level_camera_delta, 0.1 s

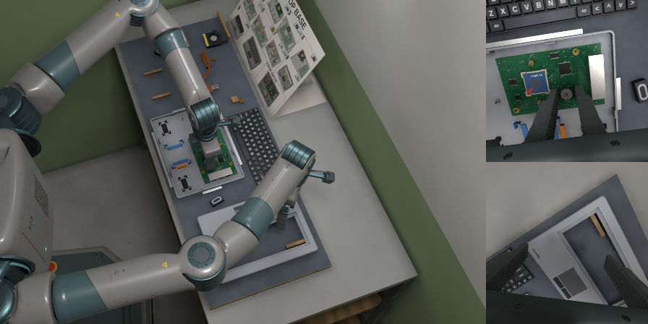R 143 1540 703, 0 100 0, -35 0 -94, 128. L -87 1629 883, 0 100 0, 35 0 -94, 29. Base. Camera 2510, 1 88 48, 100 -1 0

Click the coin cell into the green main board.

R500500500 L500500500500500500496 B500500500
